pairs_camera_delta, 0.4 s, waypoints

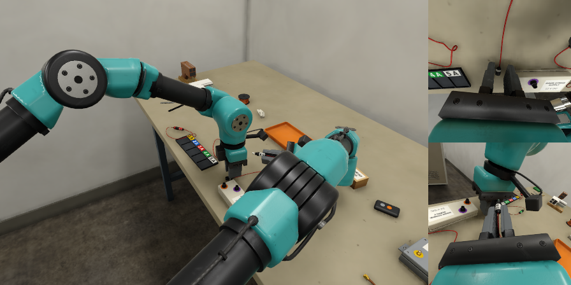R 149 41 790, -94 -15 29, 25 -90 36, 9. L 58 83 839, 5 80 59, 26 56 -78, 21. Camera 600, -4 -81 -59

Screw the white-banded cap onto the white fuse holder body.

R: position x=+0 y=+0 z=+0 grip=-9 | L: position x=+0 y=+19 z=+14 rotation rx=+0.0 ry=-0.1 rz=+0.0
